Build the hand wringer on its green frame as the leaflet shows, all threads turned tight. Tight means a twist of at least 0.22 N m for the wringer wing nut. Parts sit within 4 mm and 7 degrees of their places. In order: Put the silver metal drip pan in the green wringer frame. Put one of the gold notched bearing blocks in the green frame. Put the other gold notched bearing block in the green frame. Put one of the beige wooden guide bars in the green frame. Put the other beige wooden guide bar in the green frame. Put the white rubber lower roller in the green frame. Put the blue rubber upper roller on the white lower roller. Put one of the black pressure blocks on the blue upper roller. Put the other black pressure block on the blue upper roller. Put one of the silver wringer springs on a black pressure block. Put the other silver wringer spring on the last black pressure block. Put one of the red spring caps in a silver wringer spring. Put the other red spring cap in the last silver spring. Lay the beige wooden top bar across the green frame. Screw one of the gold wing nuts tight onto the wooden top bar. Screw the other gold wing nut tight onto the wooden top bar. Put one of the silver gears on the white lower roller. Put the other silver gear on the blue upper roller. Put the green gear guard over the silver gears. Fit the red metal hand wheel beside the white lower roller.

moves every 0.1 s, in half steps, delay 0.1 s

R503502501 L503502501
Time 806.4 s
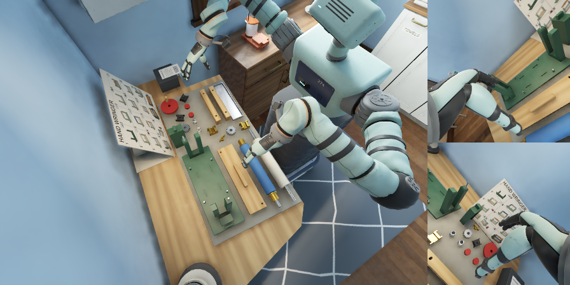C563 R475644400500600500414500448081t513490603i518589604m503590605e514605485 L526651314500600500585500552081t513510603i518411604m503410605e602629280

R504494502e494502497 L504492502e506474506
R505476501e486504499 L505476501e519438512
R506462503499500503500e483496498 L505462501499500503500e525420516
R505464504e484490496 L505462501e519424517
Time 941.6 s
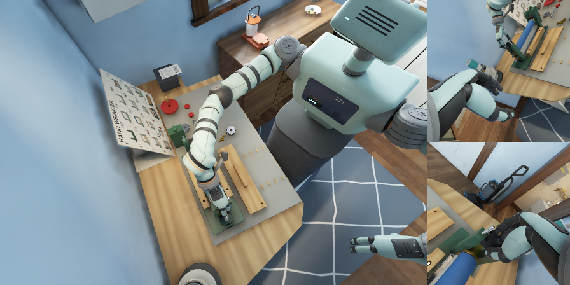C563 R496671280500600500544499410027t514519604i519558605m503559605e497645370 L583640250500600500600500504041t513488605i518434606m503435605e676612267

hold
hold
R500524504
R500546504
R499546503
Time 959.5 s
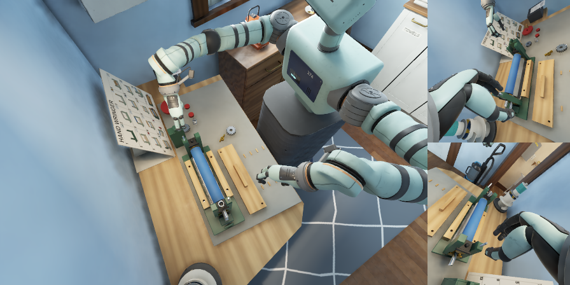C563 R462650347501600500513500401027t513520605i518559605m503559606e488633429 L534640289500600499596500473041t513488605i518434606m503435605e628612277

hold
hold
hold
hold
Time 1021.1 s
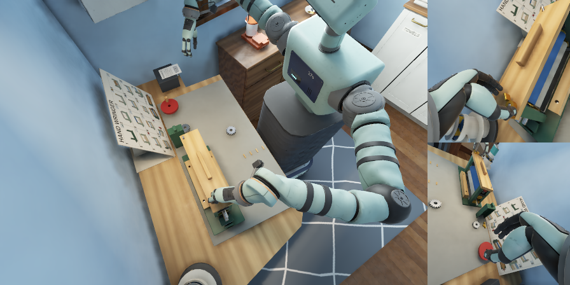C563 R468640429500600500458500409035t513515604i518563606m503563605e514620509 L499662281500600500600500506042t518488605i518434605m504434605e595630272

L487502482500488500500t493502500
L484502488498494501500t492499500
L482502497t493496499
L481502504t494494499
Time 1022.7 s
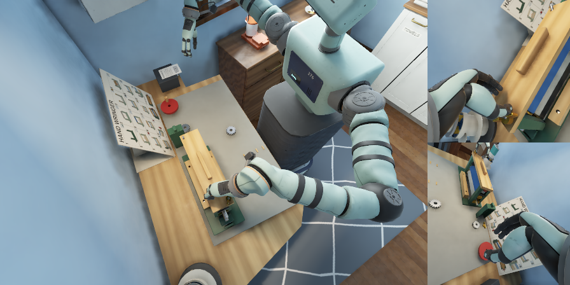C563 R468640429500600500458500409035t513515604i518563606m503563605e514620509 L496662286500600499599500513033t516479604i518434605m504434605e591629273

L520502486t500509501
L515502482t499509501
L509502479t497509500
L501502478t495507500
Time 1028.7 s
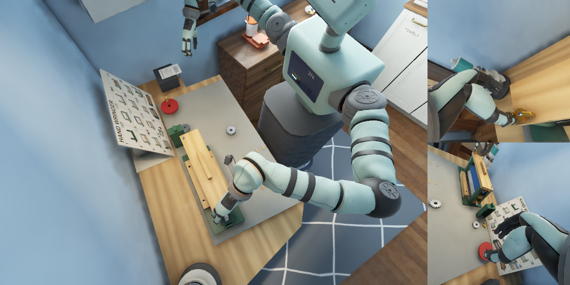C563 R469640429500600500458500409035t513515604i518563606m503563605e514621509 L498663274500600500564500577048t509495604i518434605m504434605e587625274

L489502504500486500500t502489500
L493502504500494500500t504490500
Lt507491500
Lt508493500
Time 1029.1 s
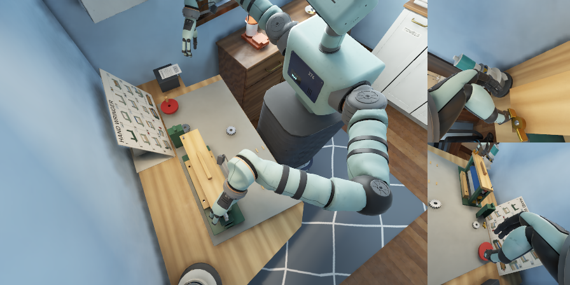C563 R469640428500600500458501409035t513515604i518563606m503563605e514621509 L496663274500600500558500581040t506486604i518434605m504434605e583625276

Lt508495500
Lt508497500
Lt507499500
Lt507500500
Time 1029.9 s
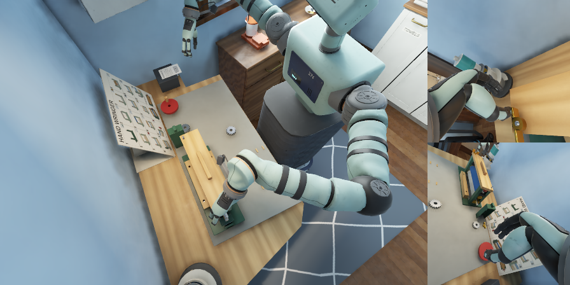C563 R469640428500600500458501409035t513515604i518563606m503563605e514621509 L496663274500600500558500581037t513484604i518434605m504434605e583625276

Lt505503501
L507500496500494500500t505503501
L523502480500480500500t505504501
L543502478500470500500t503503500e519482496
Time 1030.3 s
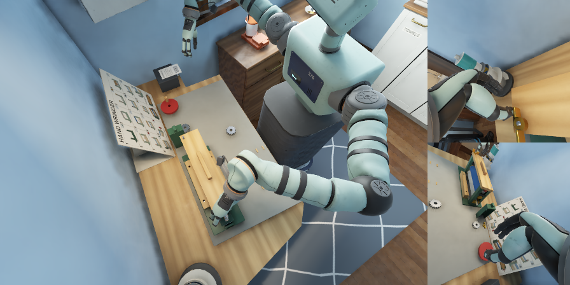C563 R468640428500600500458501409035t513515604i518563606m503563605e514620509 L497663273500600500555500584039t516486605i518434605m504434605e583625276

L563504497500470500500t497501500e531474494
L562506524500470500500t496500500
L537506557500468500500t496499500
L503508565500468500500t497495500i500505500m500505500
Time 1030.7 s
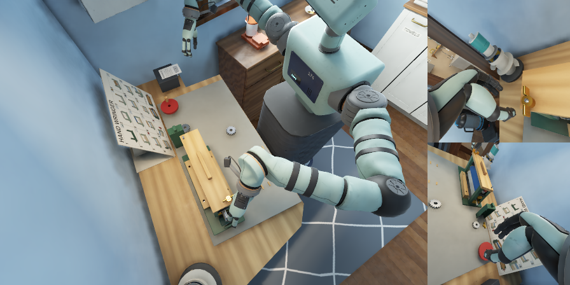C563 R469640429500600500458501409035t513515604i518563606m503563605e514620509 L508664275499600500533500594041t515488605i518434605m504434605e589621275

L469510546501468497500
L462508522501474497500t499495500i500505500m500505500
L482504508500488500500t500495500i500505500m500505500
L500502500500504500500t500495500i500505500m500505500
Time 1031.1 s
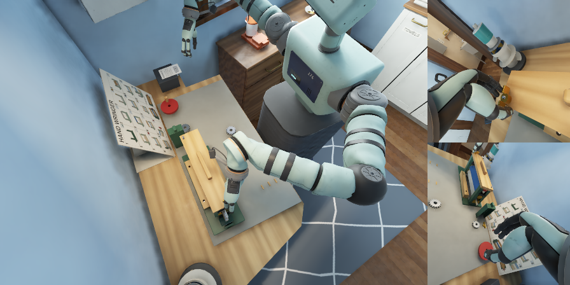C563 R468641429501600500458501409035t513515604i518563606m503563605e514621509 L502665283500600500513500599031t513483605i518439605m504439605e577618280

L506502499500522500500t500495500i500505500m500506500
L504502500501532502500t500494500i500505500m500506500
L502500499501534502500t500494500i500505500m500506500
L501502497500536500500t500495500i500505500m500506500
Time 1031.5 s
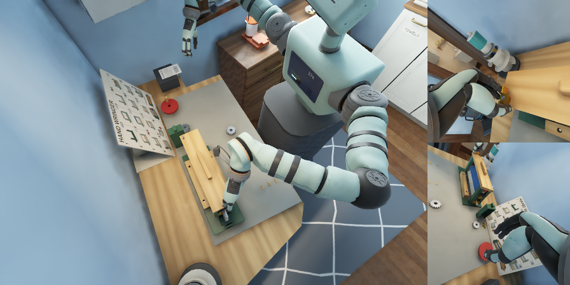C563 R469640429500600500458500409035t513515604i518563606m503563605e514620509 L503665283500600500530500595019t513477605i518445605m504446606e579620279

L501502497500536500500t500494500i500501500m500506500
L503502501500534500500t500499500m500506500
L503502501500534500500t499499499m500506499
L500502500501536502500t499493498i500505499m500501499
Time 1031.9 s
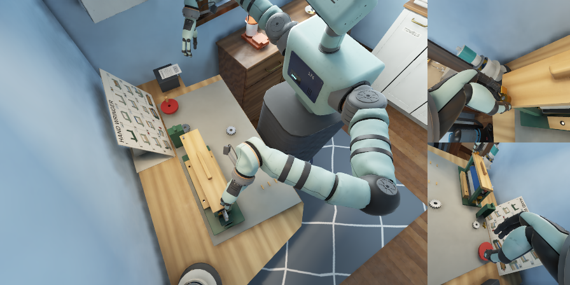C563 R469640429500600500458500409035t513515604i518563606m503563605e514621509 L503665283500600500554500584014t514475606i517445606m504452606e585623276

L500502500501536502500t499485496i500511497m500503498
L501502502500534500500t500478492i500515495m500504497
L501502502500534500500t500476491i500515495m500506497
L500502500500536500500
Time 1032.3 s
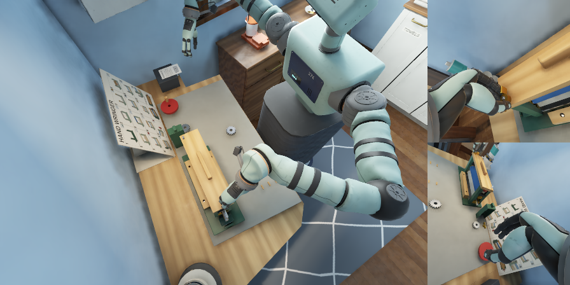C563 R469640428500600500458500409035t513515604i518563606m503563605e514621509 L502665282500600500574500567010t515473605i517446606m503454605e590625273

L500502500500536500500i500515494m500504498
L500502500501536502500t499478492
L498502501501534502500
L499502503500534500500t497478492m500501500
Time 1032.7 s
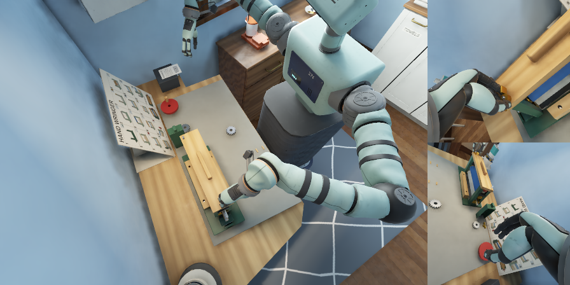C563 R469640428500600500458500409035t513515604i518563606m503563605e514621509 L502665282500600500590500544009t516473605i517447605m503456603e595627272

L499502503500536500500
L499502503500536500500
L498502504500536500500
L498502504500536500500t495478491i500516495
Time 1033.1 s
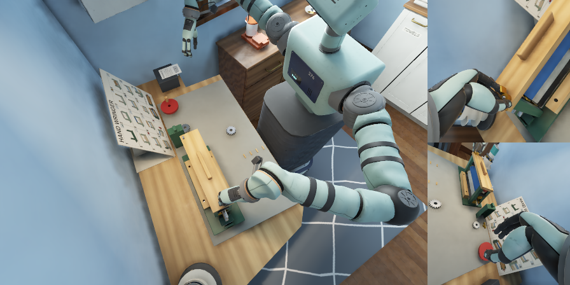C563 R469640428500600500458501409035t513515604i518563606m503563605e514621509 L502665282500600499598500519009t517472605i517446605m503456604e597629271

L498502504500538500500
L499502505500538500500t493478491
L499502505500536500500t492478491m501503498
L499502505503530501500
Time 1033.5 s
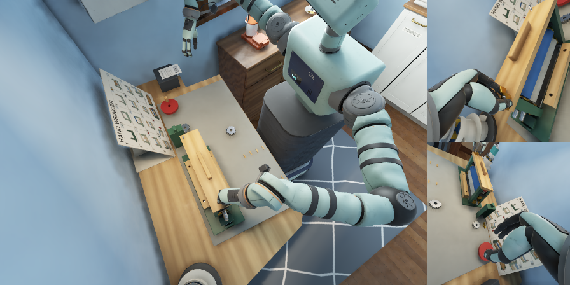C563 R469640428500600500458501409035t513515604i518563606m503563605e514621509 L502665282500600499600500492008t519472605i516446606m503457604e598631271

Lt490478491
L500502507500506500500
Lt488478490m499500500
hold
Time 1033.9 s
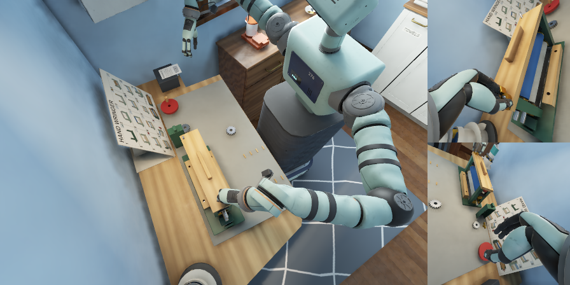C563 R469640428500600500458501409035t513515604i518563606m503563605e514621509 L502665282499600500599501483007t519472605i516446606m504459602e597632271

R496514493498504501500t500505500i500495500m500496500 Lt495488496i501509497m500500501
R485534474498510501500t500505499i499496499m500498499 Lt499499500i500501500m501500500
R474554459500516500500t500502500i500498500m500498500 Lt500501500i500499500m501499500
R467564447500520500500t500502500i500497500m500499500 Lt500502500i500498500m500498499
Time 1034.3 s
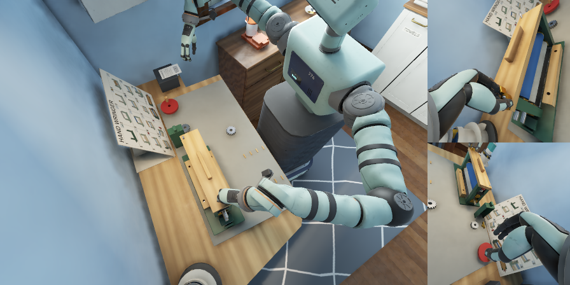C563 R466645424500600500453500412028t513519604i518560605m503560605e511623507 L502665282499600500599501483009t520473605i516445606m504458603e597632271

R465568442498522501500t500508499i500494499m500497500 L501502506t499502500i500497500m500497500
R465570442498524501500t500501500i500499500m500499500 Lt499502500i500496500m500496500
R467570443498524501500m500499500 Lt496506500i501492500m500487502
R466570441499524503500 Lt493506499m500484502
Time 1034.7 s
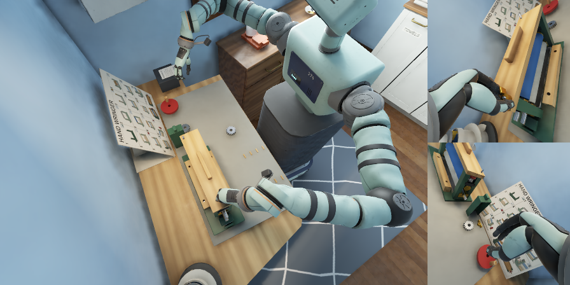C563 R458660411501600500439501421022t513523604i518557605m503559605e501632498 L502665282499600500598501482014t521476605i515443606m504455602e597632271

R465570439499522503500i500501500 Lt491505499i503494500m500485503
R467570438499522503500 Lt491503499m500494502
R465570439499524503500 L503492501500494500500t491502499i502498500m500500501
R465570439497524502500 L503476501500482500500t495498500i501502500m499500500
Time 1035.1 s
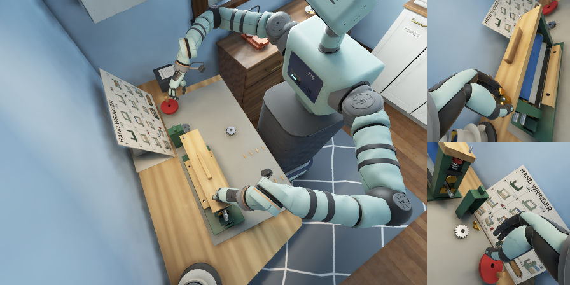C563 R450675397501600500426501433026t513520604i518558605m503559605e492642485 L501665283500600500599500483031t515481604i518435606m504440605e597632271

R466570441498522504500 L504462500500474500500t498488498i500508499m500502499
R466570441499522503500 L509456500500472500500t501480495i499513497m500504498
R466572441499524503500 L520452502500480500500t502479494i499514497m500506498
R468572444499522503500 L539444508500498500500
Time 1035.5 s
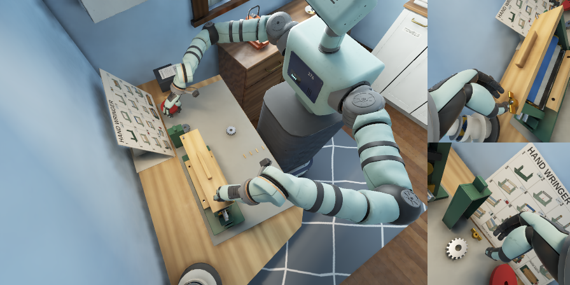C563 R442691383501600499415500447026t513520604i518558605m503559605e488652469 L503656283499600500600501501013t513469602i517444604m504444604e598628271

R476568454499518503500 L557438511499510498500t499513504i500496502m500498502
R486562471499512503500 L567438512499516498500m500496502
R493546488499506503500 L575450515500522500500
R498524497 L584472519502526499500
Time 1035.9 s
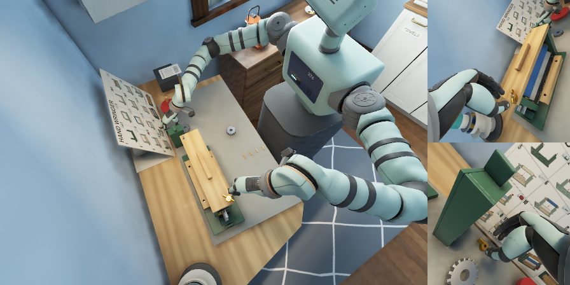C563 R438705374500600499410500457026t513520604i518558605m503559605e488660455 L515643284499600499600501493018t513474604i517444605m504443605e607621272

L586490518502526499500
R501502502 L578498515502522499500t500501500
L557502511501516497500
L526504506501508497500
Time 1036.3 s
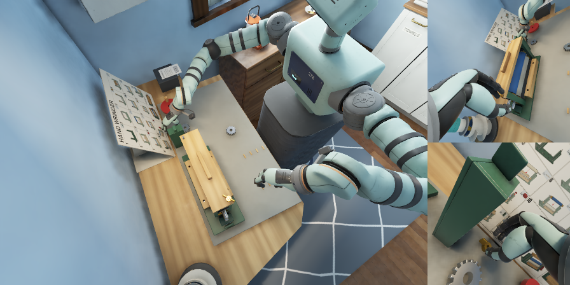C563 R438706374500600498410499457026t513520604i518558605m503559605e488661454 L532640288499600500597501477024t513479605i517443605m504443605e624617274

hold
L501502502
hold
hold
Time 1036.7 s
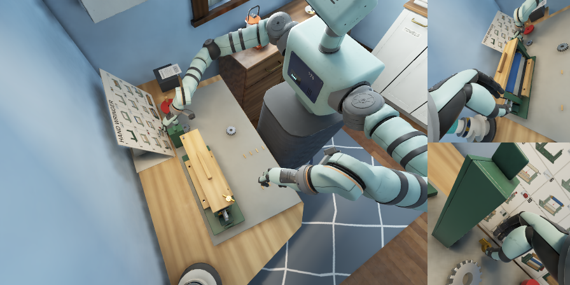C563 R437706374500600498410499457026t513520604i518558605m503559605e488661454 L534640288500600500597500474024t513479605i517443605m504443605e627616275

R502500503
R500500504
R500500504 L502502503
hold
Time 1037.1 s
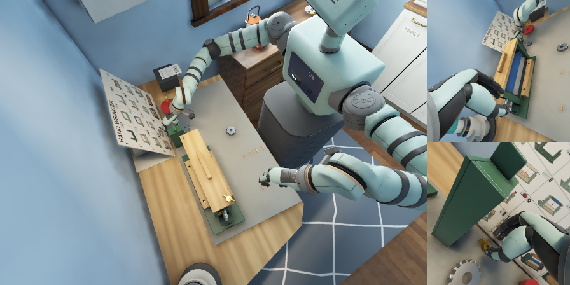C563 R437706374499600498410499457026t513520604i518558605m503559605e488661454 L534640288500600500597500474024t513479605i517443605m504443605e627616275

hold
R501518502500502500500
R502534503
R502534503500502500500
R499526503
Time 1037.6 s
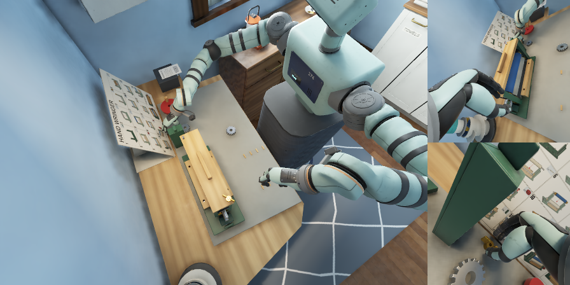C563 R437710374500600499409499458026t513520604i518558605m503559605e489663454 L534640288500600500597500474024t513479605i517443605m504443605e627616275

R501514502
hold
hold
Rt500502500i500498500m500498500
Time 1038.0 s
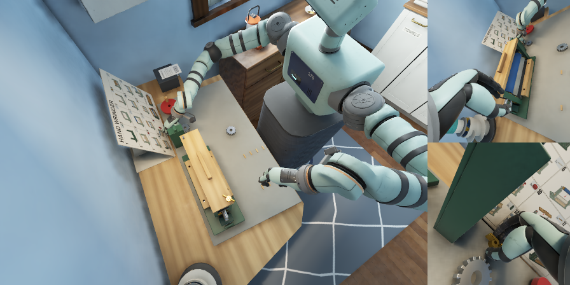C563 R437713374500600499409499459026t513520604i518558605m503559605e489665453 L534640288500600500597500474024t513479605i517443605m504443605e627616275

Rt500504500i500495500m500495500
Rt500504500
Rt500504500i500495500m500495500
Rt500504500i500495500m500495500
Ri500495500m500495500
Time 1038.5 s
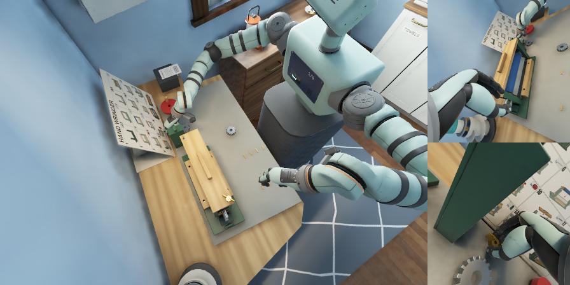C563 R437713374500600499409499459017t513524604i518554605m503554605e489665453 L534640288500600500597500474024t513479605i517443605m504443605e627616275

Rt500503500i500495500m500495500
Ri500498499m500499499
Rt501510497i499495498m500498498
Rt501517494i499491496m500496497
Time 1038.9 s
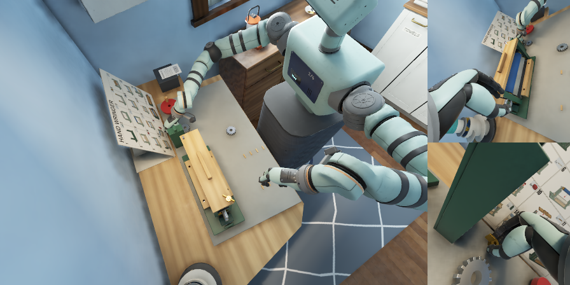C563 R437713374500600499409499459013t513525605i518550606m503550606e489665453 L534640288500600500597500474024t513479605i517443605m504443605e627616275

Rt502519493i499489496m500494498
R499494503t500512496i500492497m500495498
R501486502
R502472503t500510497m501494498
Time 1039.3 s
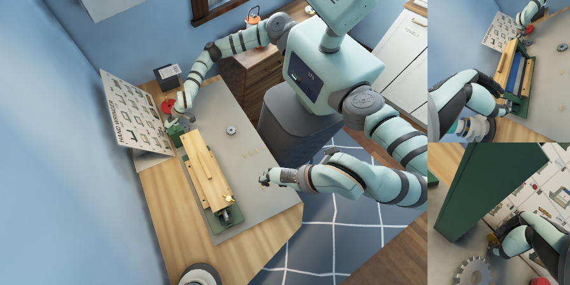C563 R437712374500600499409499459009t514528604i518549605m503551605e489664453 L534640288500600500597500474024t513479605i517443605m504443605e627616275

R502462503i499493498
R501460502
R500462500
R501478502
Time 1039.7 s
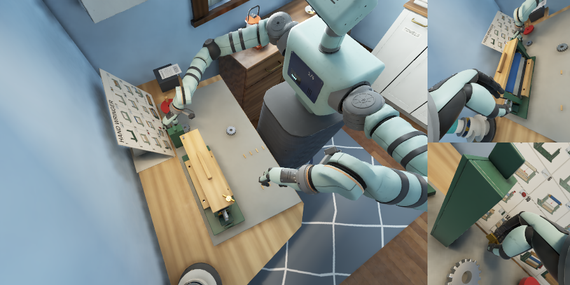C563 R437705374500600499409499459010t513527604i518549605m503551605e488661454 L534640288500600500597500474024t513479605i517443605m504443605e627616275

hold
hold
R501500502
hold
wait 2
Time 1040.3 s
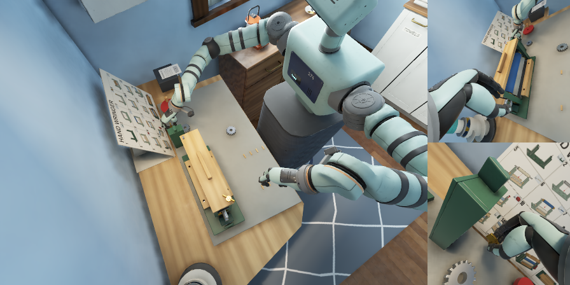C563 R437702374500600499409499459010t513527604i518549605m503551605e488659454 L534640288500600500597500474024t513479605i517443605m504443605e627616275

R501502502
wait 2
R503466498500502500500
R508428493500504500500
R510410490500506500500 L504500502
R511402487500506500500t500512496
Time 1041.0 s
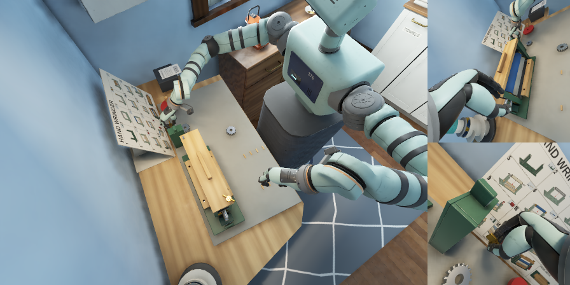C563 R438694373500600499408499460010t513527604i518549605m503551605e487656454 L534640288500600500597500474024t513479605i517443605m504443605e627616275

R513398486502506499500
R513398483502506499500t500511496e494430469
R516400479500510500500
R521404472500514500500
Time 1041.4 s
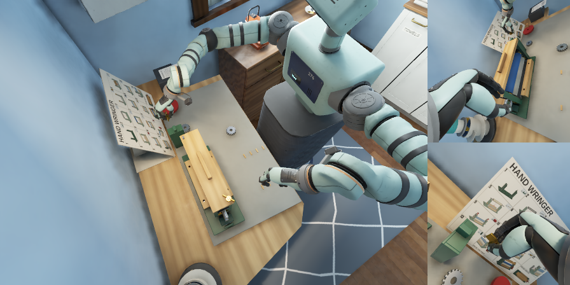C563 R440671370500600499407500464010t513527604i518549605m503551605e485644449 L534640288500600500597500474024t513479605i517443605m504443605e627616275

R532418456502518499500
R542434441502524499500
R551462427502530499500
R556490417503534501500t500512496m500494497
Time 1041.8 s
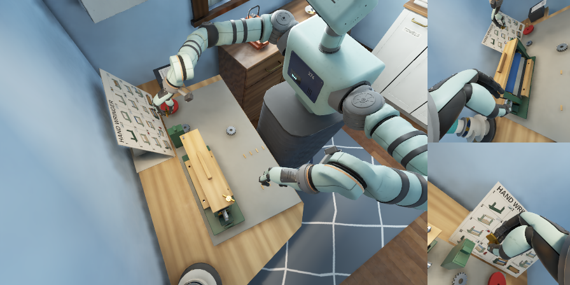C563 R447653360500600500402500478010t513527604i517549605m503551605e487630436 L534640288500600500597500474024t513479605i517443605m504443605e627616275

R557504419503534501500t500514496i500492497m500493497
R552514429500530500500t500516495i500491497
R532534459500518500500t500517494i499490496m501493497
R512548489t500517494i499490496m501492497
